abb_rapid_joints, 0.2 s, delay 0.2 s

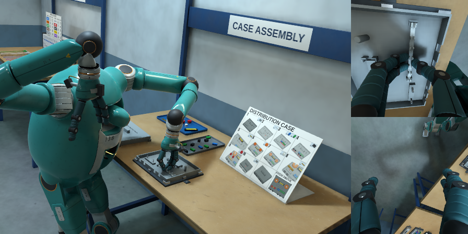R joints 119 110 -70 113 122 -115 -53, 298 -400 381, 1 0 -100, 0 100 0, 126, tips 0 -75 146, 12 74 147, -12 74 147. L joints 83 56 -81 122 -98 74 -35, 350 106 31, -6 -10 -99, -49 -86 11, 4, tips 0 12 146, 12 -9 147, -12 -9 147. Torso joints 468. Base. Camera 856 -1189 780, -33 88 -34, 92 38 9
T_ROB_R: MoveAbsJ [118.8,109.8,-69.8,113.0,122.0,-114.8,-53.2], vmax, fine, tool0;
T_ROB_R: g_MoveTo 126.1;
T_ROB_R: Set_thumb [0.0,-74.9,145.6];
T_ROB_R: Set_index [11.5,73.7,146.7];
T_ROB_R: Set_middle [-11.5,73.7,146.7];
T_ROB_L: MoveAbsJ [83.3,55.8,-80.6,122.3,-98.0,73.8,-35.1], vmax, fine, tool0;
T_ROB_L: g_MoveTo 3.9;
T_ROB_L: Set_thumb [0.0,11.7,145.7];
T_ROB_L: Set_index [11.5,-9.3,147.0];
T_ROB_L: Set_middle [-11.5,-9.5,147.2];
Set_torso [467.9];
Set_base [0.0,0.0,0.0];

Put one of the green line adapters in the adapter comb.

T_ROB_R: MoveAbsJ [118.8,109.8,-69.8,113.1,122.0,-114.8,-53.1], vmax, fine, tool0;
T_ROB_R: Set_index [11.5,73.6,146.8];
T_ROB_R: Set_middle [-11.5,73.6,146.8];
T_ROB_L: MoveAbsJ [84.6,60.0,-78.2,125.9,-95.7,75.3,-27.5], vmax, fine, tool0;
T_ROB_L: g_MoveTo 31.0;
T_ROB_L: Set_thumb [0.0,24.4,145.8];
T_ROB_L: Set_index [11.5,-23.7,147.0];
T_ROB_L: Set_middle [-11.5,-23.9,147.2];
